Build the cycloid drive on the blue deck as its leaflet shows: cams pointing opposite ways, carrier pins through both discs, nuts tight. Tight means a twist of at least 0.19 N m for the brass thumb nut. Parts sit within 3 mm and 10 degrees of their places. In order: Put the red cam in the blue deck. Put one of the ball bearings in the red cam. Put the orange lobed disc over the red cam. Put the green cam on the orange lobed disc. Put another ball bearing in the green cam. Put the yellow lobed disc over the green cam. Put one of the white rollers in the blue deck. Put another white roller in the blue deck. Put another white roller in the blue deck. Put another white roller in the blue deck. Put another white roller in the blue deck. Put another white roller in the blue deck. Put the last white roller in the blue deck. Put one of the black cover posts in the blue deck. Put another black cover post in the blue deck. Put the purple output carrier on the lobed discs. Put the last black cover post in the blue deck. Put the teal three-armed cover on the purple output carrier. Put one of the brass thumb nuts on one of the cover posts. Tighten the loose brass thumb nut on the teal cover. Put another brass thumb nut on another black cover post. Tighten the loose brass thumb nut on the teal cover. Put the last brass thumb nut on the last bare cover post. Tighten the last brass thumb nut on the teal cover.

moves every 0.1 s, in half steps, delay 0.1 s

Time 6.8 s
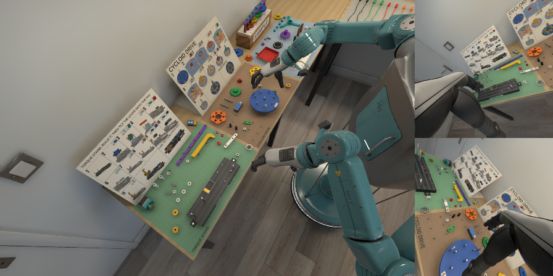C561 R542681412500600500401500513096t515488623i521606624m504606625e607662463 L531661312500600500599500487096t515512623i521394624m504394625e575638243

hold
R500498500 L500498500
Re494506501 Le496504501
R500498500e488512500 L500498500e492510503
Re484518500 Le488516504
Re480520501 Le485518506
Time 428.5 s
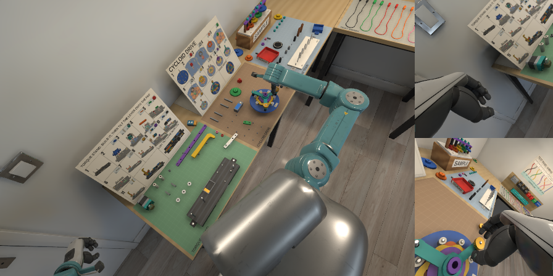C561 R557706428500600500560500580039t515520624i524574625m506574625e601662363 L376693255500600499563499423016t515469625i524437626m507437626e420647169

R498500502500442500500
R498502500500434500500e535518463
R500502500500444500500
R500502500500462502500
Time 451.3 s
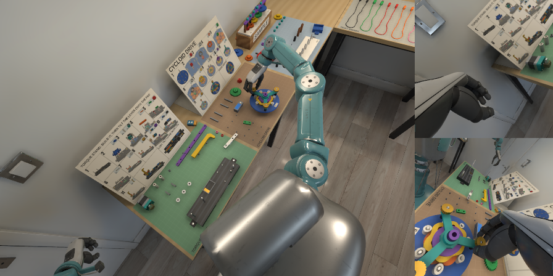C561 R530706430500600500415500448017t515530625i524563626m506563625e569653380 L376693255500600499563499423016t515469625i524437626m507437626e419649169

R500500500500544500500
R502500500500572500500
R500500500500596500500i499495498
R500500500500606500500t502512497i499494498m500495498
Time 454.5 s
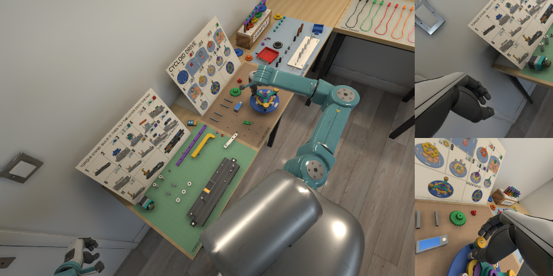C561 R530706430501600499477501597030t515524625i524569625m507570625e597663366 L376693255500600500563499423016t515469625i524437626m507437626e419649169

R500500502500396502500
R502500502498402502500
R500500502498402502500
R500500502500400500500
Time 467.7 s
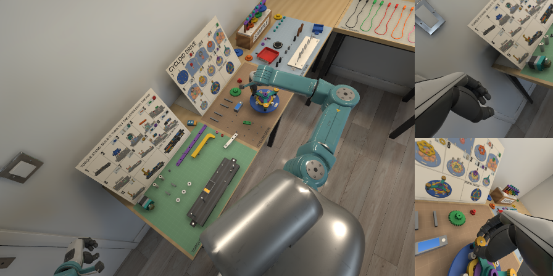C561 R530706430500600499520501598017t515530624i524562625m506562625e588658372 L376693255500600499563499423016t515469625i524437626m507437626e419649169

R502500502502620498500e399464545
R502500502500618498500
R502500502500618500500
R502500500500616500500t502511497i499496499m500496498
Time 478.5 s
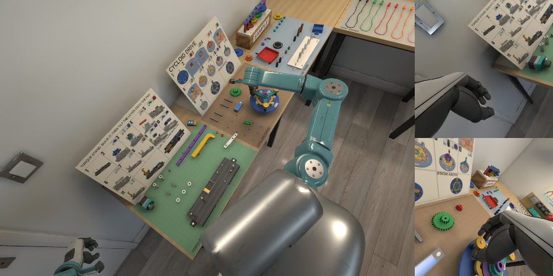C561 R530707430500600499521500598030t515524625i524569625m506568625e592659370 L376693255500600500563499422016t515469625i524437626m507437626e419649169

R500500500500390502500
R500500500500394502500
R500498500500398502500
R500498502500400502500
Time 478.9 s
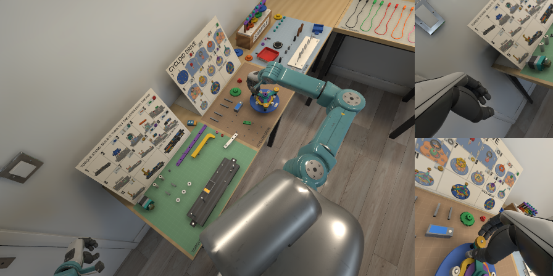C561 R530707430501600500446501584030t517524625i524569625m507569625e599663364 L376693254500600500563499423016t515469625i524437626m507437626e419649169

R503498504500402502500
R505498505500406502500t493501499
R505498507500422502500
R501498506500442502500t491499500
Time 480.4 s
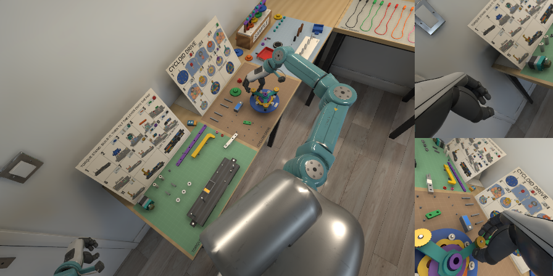C561 R530706430500600500401500513027t515525624i524568625m507568625e592660370 L376693255500600499563499423016t515469625i524437626m507437626e419649169

Rt500503500i500495500m500495500
Rt500503500i500494500m500495500
Ri500499500m500499500
Rt500504499i500496499m499497499
Rt501516495i499491497m499492496
Rt503527489i498485494m499486493
Rt503529488i497484494m499485493
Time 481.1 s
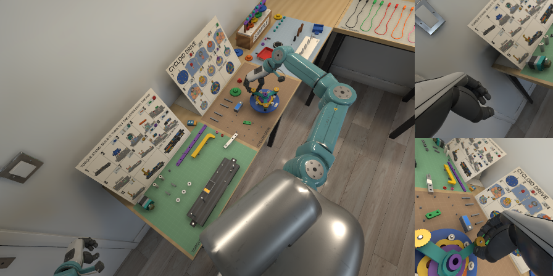C561 R530706430501600500401501513015t515531623i525562625m506562625e592660370 L376693255500600499563499423016t515469625i524437626m507437626e419649169

R500500500t503529488i497483494m499484493
hold
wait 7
R500498500500508500500
R500498498500518500500
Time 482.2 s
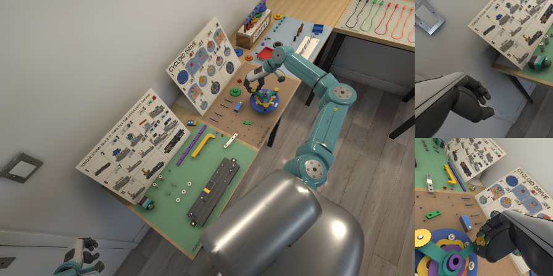C561 R530706430501600500401501515015t515531624i525561625m505561625e592660370 L376693255500600499563499423016t515469625i524437626m507437626e419649169

R500500498500528500500
R500500500500534500500
R500498500500538500500
R500500500500540500500
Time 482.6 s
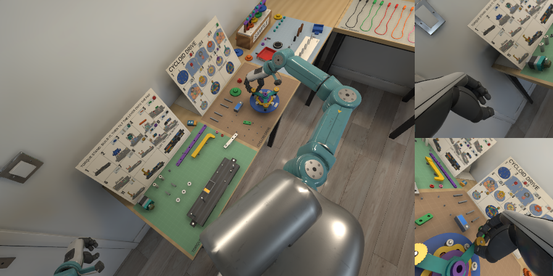C561 R530706430501600500407501538015t514531624i525561625m505561625e596661367 L376693255500600499563499423016t515469625i524437626m507437626e419649169

R498500500500540500500
R500500500500540502500
R500500500500540502500
R498498500500540500500
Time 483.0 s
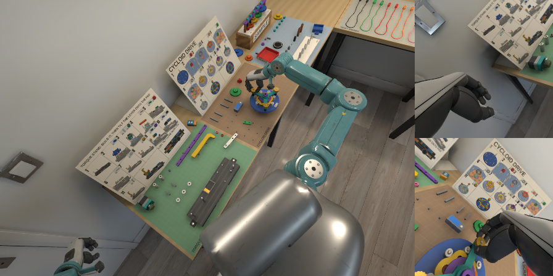C561 R530706430500600500422500563015t514531624i525561625m505561625e599662365 L376693255500600499563499423016t515469625i524437626m507437626e419649169

R498500500500540500500
R498500500500540500500t505530487i496484493m500486493
R500500500500540500500e498502502
R500500500500540500500
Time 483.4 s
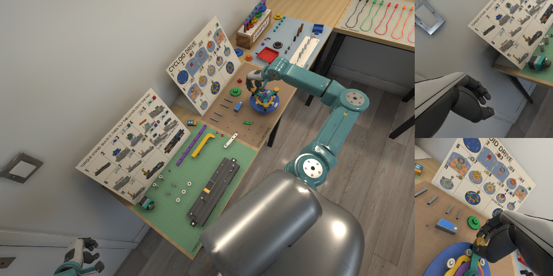C561 R530706430500600500443500582015t514531624i524561625m505561625e600662364 L376693255500600499563499423016t515469625i524437626m507437626e419649169

R500498500500540500500
R500498500500540500500
R498500500500542500500
R498500500500542500500
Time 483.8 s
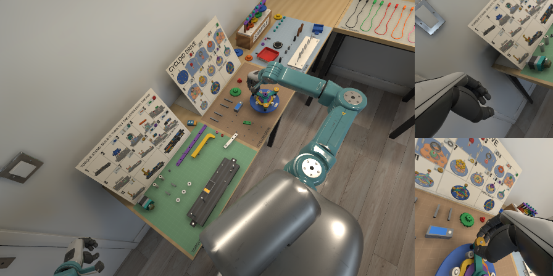C561 R530706430500600500470500595015t514531624i524561625m506561625e598661366 L376693255500600500563499423016t515469625i524437626m507437626e419649169

R500498500500540500500
R500498500500540500500
R500500502500540500500
R500500502500540500500
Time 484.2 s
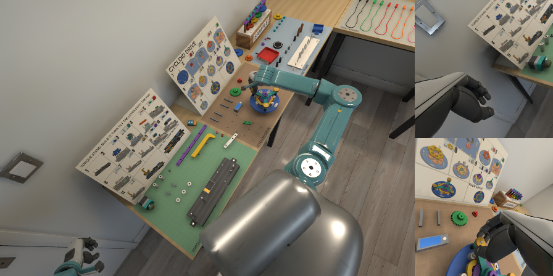C561 R530706430500600500499500600015t513531624i524560625m506561625e594660369 L376693255500600499563499423016t515469625i524437626m507437626e419649169

R500498500500540500500t508530487
R500498500500540500500
R500500502500540500500
R500498502500540500500
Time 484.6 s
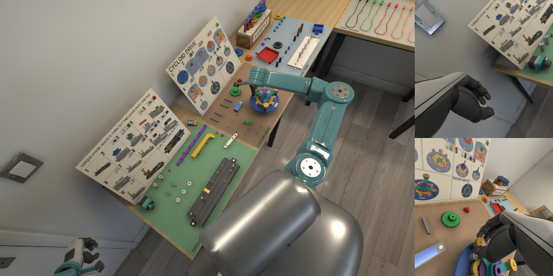C561 R530706430500600500527500596015t513531624i524560625m506562625e589659372 L376693255500600499563499423016t515469625i524437626m507437626e419649169

R500498500500540500500
R500500500500540498500
R500500500500530498500e474490514
R500498500500520500500
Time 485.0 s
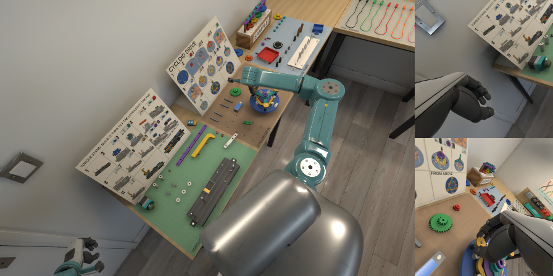C561 R530707430500600500551500586015t511531623i525560625m506562625e582658375 L376693255500600499563499423016t515469625i524437626m507437626e419649169

R502498502500516500500t511530487i496484494
R500500500500514500500
R500500500500496500500
Rt513530487
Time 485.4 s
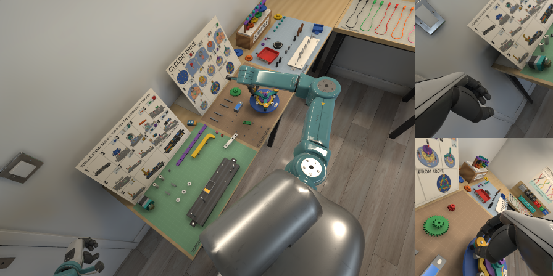C561 R530706430500600500556500583015t511531623i524561625m505562625e581657376 L376693255500600499563499423016t515469625i524437626m507437626e419648169

hold
hold
hold
R500500500500514500500
R500500500500524500500
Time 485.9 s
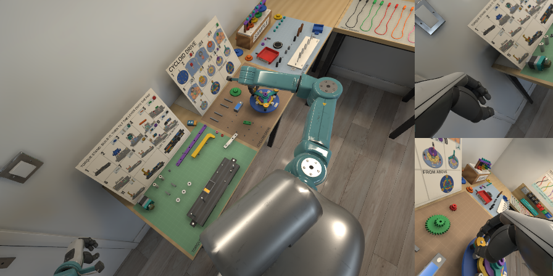C561 R530706430500600500555500584015t513531624i524561625m505561625e581657376 L376693255500600499563499423016t515469625i524437626m507437626e419648169

R500500500500518500500i496482493
R500500500500508500500
hold
hold
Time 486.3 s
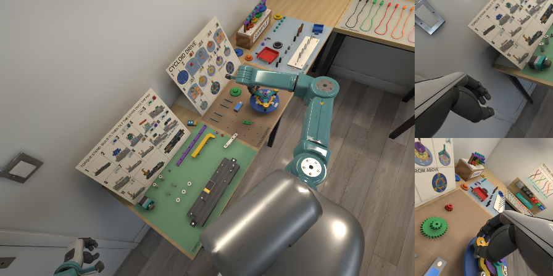C561 R530706430500600500563500578015t513531624i524561625m505561625e579657377 L376693255500600499563499423016t515469625i524437626m507437626e419648169

R500500500500514500500t513531487
R500500500500524500500
R498500500500518500500
R496500503500508500500m500489495
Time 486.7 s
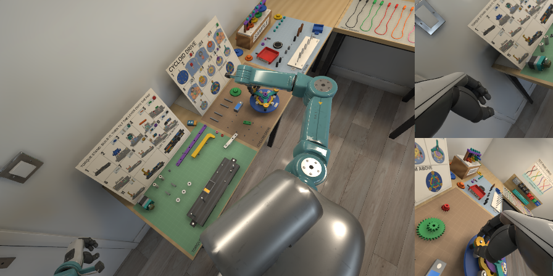C561 R530706430500600500570500571015t513531624i523562626m505559624e577657377 L376693254500600500563499423016t515469625i524437626m507437626e419648169

hold
hold
R496500503500514500500
R496500503500524500500
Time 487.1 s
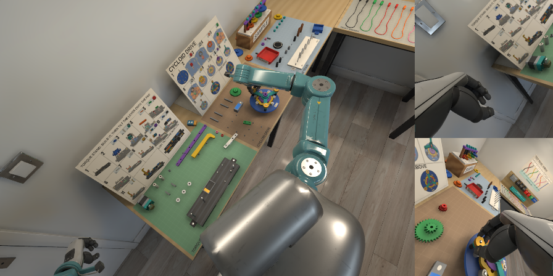C561 R530706430500600500572500570015t513531624i523562626m506560624e576657378 L376693254500600500563499423016t515469625i524437626m507437626e419648169

R496500503500518500500
hold
hold
R496500503500514502500
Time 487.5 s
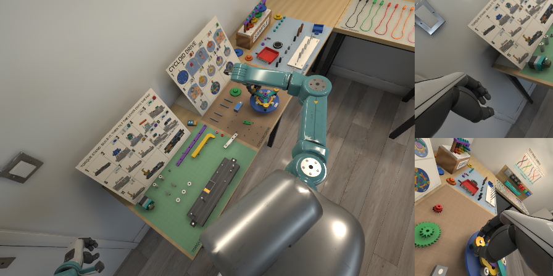C561 R530706430500600500578500562015t513531624i523562626m506560624e574657378 L376693254500600500563499423016t515469625i524437626m507437626e419648169

R496500503500524502500
R496500503500518500500
R496500503500508500500t515531486i497481492m500489495
hold
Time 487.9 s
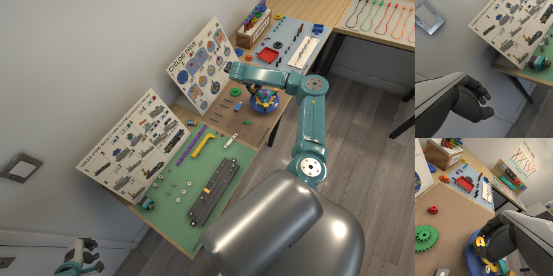C561 R530706430500600500584500554015t512531624i523562626m506560624e571657379 L376693254500600500563499423016t515469625i524437626m507437626e419648169

hold
R500500500500500500500
hold
hold
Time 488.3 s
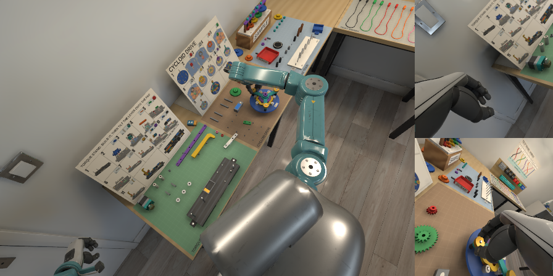C561 R530706430500600500584500554015t513531624i522563626m507560624e572657379 L376693254500600500563499423016t515469625i524437626m507437626e419648169

R498500502
R500500500500500500500
hold
hold
hold
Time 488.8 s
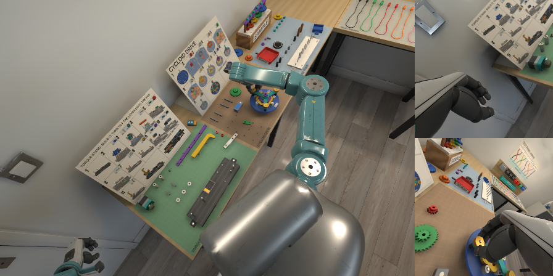C561 R530706429500600500584500555016t514530624i522563626m506560624e572657379 L376693255500600500563499423016t515469625i524437626m507437626e419648169

Rt511523492i499486495m499493497
Rt503507498i500496499m500498499
Rt500499500i500501500m500501500
Rt500499500i499501500m500501500
Rt501499500i499502500m500502500
Rt501498500i499502500m500502500
Rt502495500i500506500m500507500
Rt502494500i501506499m500508500
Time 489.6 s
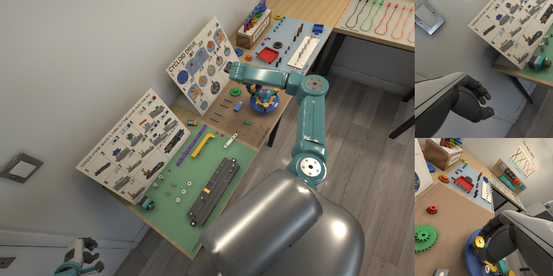C561 R530706430500600500584500554022t513527624i521566626m507563625e572657379 L376693255500600499563499423016t515469625i524437626m507437626e419648169

Rt502496500i502503499
Ri502501500
hold
Rt500501500
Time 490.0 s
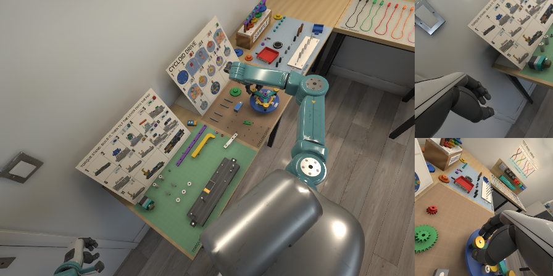C561 R530706430500600500584500554032t515523624i524571626m507570625e572657379 L376693255500600499563499423016t515469625i524437626m507437626e419648169

Rm500500501
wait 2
R500498500
R498488502500502500500
R496476503500500502500
R496462499500486502500
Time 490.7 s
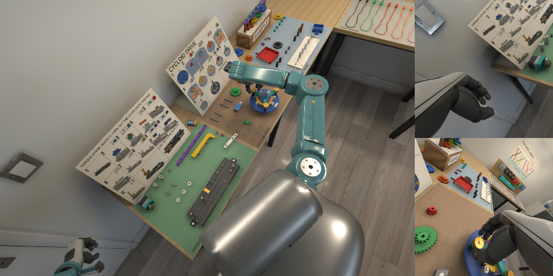C561 R530704430500600500584500554032t515524624i524571626m507570626e571656379 L376693255500600499563499423016t515469625i524437626m507437626e419648169

R497452494500468500500t500497501i500503500m500503500
R499458492500452500500t500496501i500504500m500504500
R499472490500442500500
R498480488500436500500t500498500
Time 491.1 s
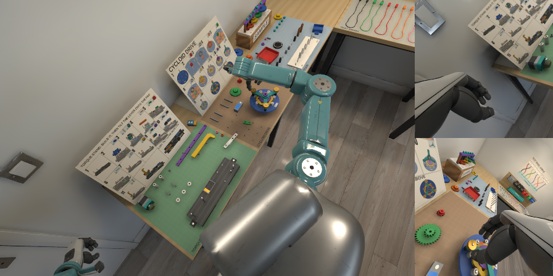C561 R529696428500600500564500577038t515520625i524574626m507574626e579656377 L376693255500600500563499423016t515469625i524437626m507437626e419648169

R498484488500434500500
R498484488500436500500
R498484488500436500500
R498484488500436500500
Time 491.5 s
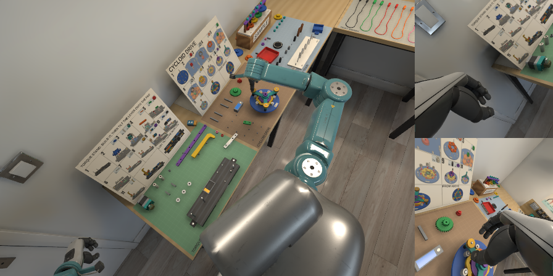C561 R529692426500600500521500598040t515519625i524575626m507574626e590657371 L376693255500600500563499423016t515469625i524437626m507437626e419648169

R498484488498436500500
R498484488498436502500
R498484488500436502500e535514477
R500484488500436500500e527514480
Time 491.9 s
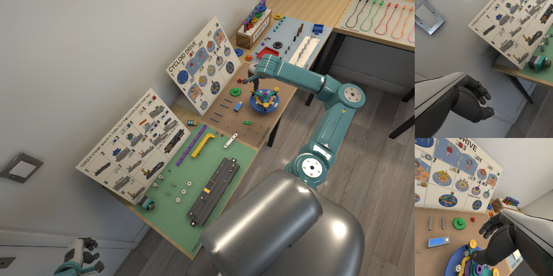C561 R528689423500600500475500597040t515519625i524575626m507574626e598659366 L376693255500600500563499423016t515469625i524437626m507437626e419649169

R498486488500436500500e518512485
R498486488500434500500
R498484488500434500500
R499482490498436500500
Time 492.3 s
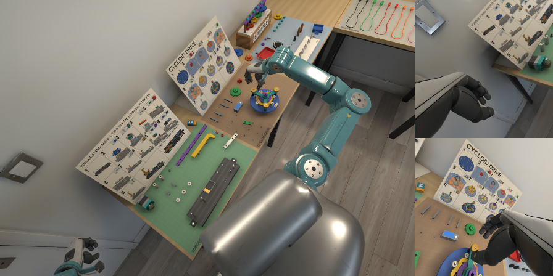C561 R528686420500600500433500574040t515519625i524575626m507574626e600660364 L376693255500600499563499423016t515469625i524437626m507437626e419649169

R499484490498438500500
R499486490500442500500
R499488490500448500500
R499492492500462500500
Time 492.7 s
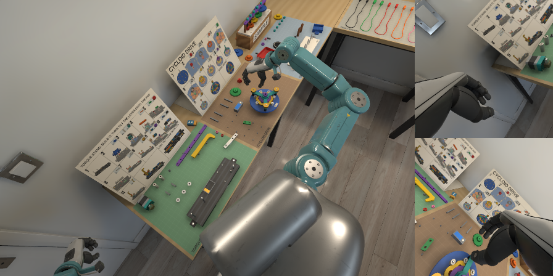C561 R528683418500600499409500541040t515519625i524575626m507574626e599660365 L376693255500600499563499423016t515469625i524437626m507437626e419649169

R499494496500474500500
hold
R500500500500496500500
hold
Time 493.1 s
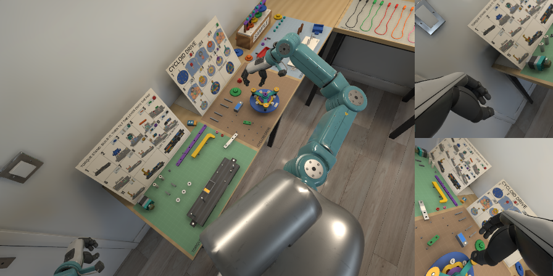C561 R528682418500600499404500529040t515519625i524575626m507574626e597659366 L376693255500600499563499423016t515469625i524437626m507437626e419649169

hold
hold
hold
hold
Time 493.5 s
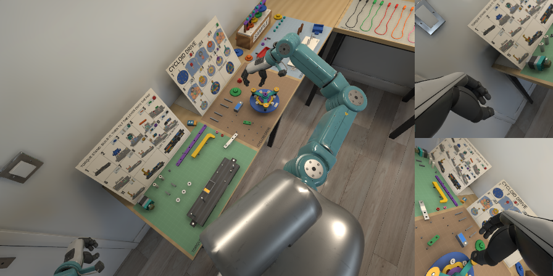C561 R528682418500600499404500529040t515519625i524575626m507574626e597659366 L376693255500600499563499423016t515469625i524437626m507437626e419649169

hold
hold
hold
hold
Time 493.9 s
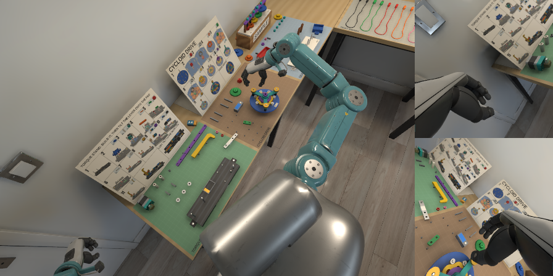C561 R528682418500600499404500529040t515519625i524575626m507574626e597659366 L376693255500600499563499423016t515469625i524437626m507437626e419649169

done
